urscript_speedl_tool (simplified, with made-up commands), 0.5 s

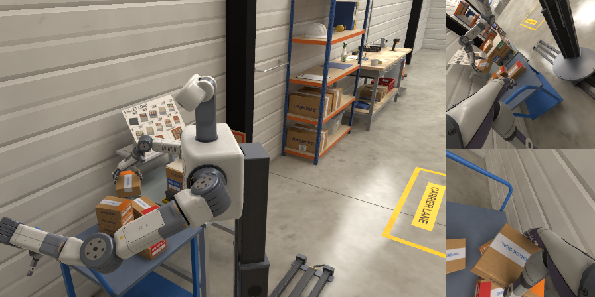R -484 899 1607, -1 99 12, -98 1 -21, 96, tips 14 -17 120, 22 109 121, 4 108 124, -12 108 121, -28 102 104. L -598 872 985, -11 99 6, -59 -2 -81, 96, tips 15 28 114, 21 -121 114, 4 -122 115, -13 -122 112, -28 -118 91. Base. Camera 1202, 0 41 91, 100 1 0

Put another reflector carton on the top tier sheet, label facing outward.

right: speedl(in_tool([-0.171, -0.217, -0.009, -0.07, -0.01, -0.57]), a=5)
right: rq_move(0)
right: set_thumb([0.003, -0.001, 0.000])
right: set_index([-0.001, 0.003, -0.001])
right: set_middle([-0.001, 0.000, 0.002])
right: set_ring([0.000, 0.000, 0.000])
right: set_little([0.000, 0.000, 0.000])
left: speedl(in_tool([0.000, 0.000, 0.000, 0.00, 0.00, 0.00]), a=5)
left: rq_move(0)
left: set_thumb([0.000, 0.000, 0.000])
left: set_index([0.000, 0.000, 0.000])
left: set_middle([0.000, 0.000, 0.000])
left: set_ring([0.000, 0.000, 0.000])
left: set_little([0.000, 0.000, 0.000])
set_base([0.000, 0.000, 0.000])
